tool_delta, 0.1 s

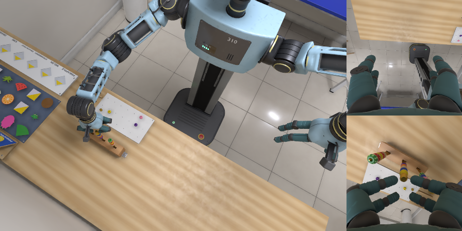R -267 908 299, 0 100 0, -100 0 2, 20, tips 19 -18 109, 19 18 109, -19 17 109, -19 -17 109. L 387 560 148, 0 100 0, -89 0 46, 112, tips 19 66 131, 19 -66 131, -19 -66 131, -19 66 131. Base. Camera 1078, 6 93 37, 100 -6 0

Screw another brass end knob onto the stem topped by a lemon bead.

R504510499500500429499t500499500i500500499m500500500r500500500 L500500500 B500500500
